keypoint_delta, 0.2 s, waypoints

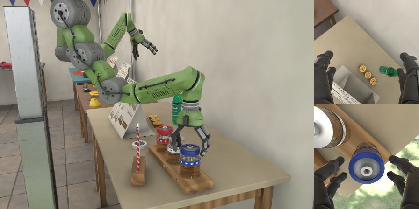R 115 407 922, 0 100 0, 89 0 -46, 87, tips 19 -51 146, 18 52 147, -18 52 147, -18 -51 147. L -76 128 1792, 44 85 29, 83 -26 -49, 126, tips 18 74 147, 18 -74 147, -18 -74 147, -18 74 147. Base. Camera 543, 0 25 97, 100 1 0

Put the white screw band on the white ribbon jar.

R500500500496500502504500498t500500500i500500500m500500500r500499500 L500500500500500500500500500 B500500500
